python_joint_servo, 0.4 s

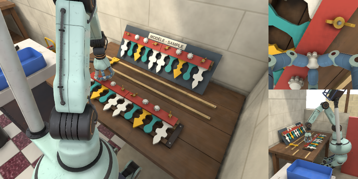R joints -37 18 118 -11 36 46, 313 251 51, -1 0 -100, 100 -1 -1, 17, tips 0 -17 133, 15 8 133, -14 8 133. Torso joints 184. Base. Camera -145 -326 676, 55 43 -71, 60 -80 -2
arm.servo_j([-0.641, 0.323, 2.058, -0.188, 0.626, 0.797])
arm.gripper.move(0.017)
arm.move_thumb(0.000, -0.017, 0.133)
arm.move_index(0.015, 0.008, 0.133)
arm.move_middle(-0.014, 0.008, 0.133)
torso.move(0.184)
base.move(0.000, 0.000, 0.000)

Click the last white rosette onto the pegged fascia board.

arm.servo_j([-0.639, 0.340, 2.062, -0.193, 0.604, 0.802])
arm.gripper.move(0.003)
arm.move_thumb(0.000, -0.013, 0.130)
arm.move_index(0.007, 0.004, 0.128)
arm.move_middle(-0.007, 0.004, 0.128)
